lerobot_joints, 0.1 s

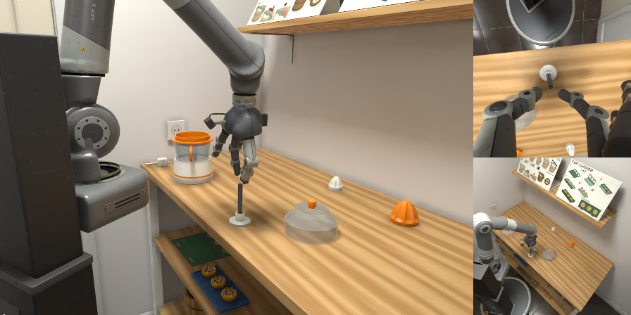R joints 27 3 -16 132 -6 54 -115, 347 -226 150, 6 8 -100, 62 78 10, 29, tips 0 -30 175, 30 122 159, 0 22 177, -30 123 158. Torso joints 761. Camera -436 -673 434, 83 49 -26, 51 -86 1
{"j1.pos": 26.7, "j2.pos": 2.7, "j3.pos": -15.9, "j4.pos": 131.6, "j5.pos": -5.9, "j6.pos": 54.4, "j7.pos": -114.6, "grip.pos": 19, "thumb_x.pos": 0.0, "thumb_y.pos": -30.2, "thumb_z.pos": 175.2, "index_x.pos": 30.3, "index_y.pos": 122.0, "index_z.pos": 158.6, "middle_x.pos": 0.0, "middle_y.pos": 21.7, "middle_z.pos": 176.9, "ring_x.pos": -30.3, "ring_y.pos": 122.8, "ring_z.pos": 158.0, "t1.pos": 760.6}

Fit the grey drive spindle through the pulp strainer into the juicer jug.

{"j1.pos": 26.8, "j2.pos": 4.5, "j3.pos": -15.8, "j4.pos": 132.5, "j5.pos": -3.9, "j6.pos": 51.3, "j7.pos": -115.0, "grip.pos": 16, "thumb_x.pos": 0.0, "thumb_y.pos": -26.0, "thumb_z.pos": 175.3, "index_x.pos": 30.3, "index_y.pos": 124.3, "index_z.pos": 156.6, "middle_x.pos": 0.0, "middle_y.pos": 21.7, "middle_z.pos": 177.9, "ring_x.pos": -30.3, "ring_y.pos": 124.9, "ring_z.pos": 156.8, "t1.pos": 760.6}
